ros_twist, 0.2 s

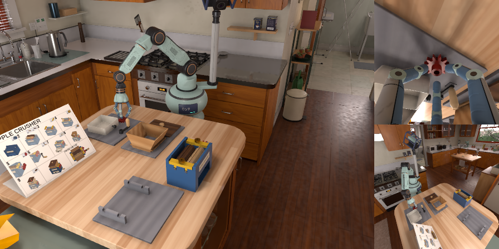R 343 -454 961, 24 -2 -97, 53 84 12, 40, tips 0 -28 147, 24 14 147, -24 14 146. Base. Camera 2033 -170 1845, -86 7 -50, 9 100 -1

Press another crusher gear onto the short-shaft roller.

twist: {linear: {x: 0.000, y: 0.000, z: -0.029}, angular: {x: 0.00, y: 0.00, z: 0.00}}
gripper: {position: 0.039}
thumb: {thumb_x: 0.000, thumb_y: 0.000, thumb_z: 0.000}
index: {index_x: 0.000, index_y: 0.000, index_z: 0.000}
middle: {middle_x: 0.000, middle_y: 0.000, middle_z: 0.000}
cmd_vel: {linear: {x: 0.000, y: 0.000}, angular: {z: 0.00}}
